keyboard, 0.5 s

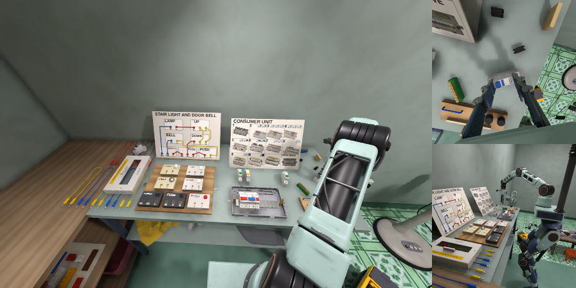R 592 636 498, 1 100 0, 89 -1 46, 44. Base. Camera 696, 0 65 76, 100 0 0

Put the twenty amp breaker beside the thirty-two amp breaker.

> a1 r8 s2 x12
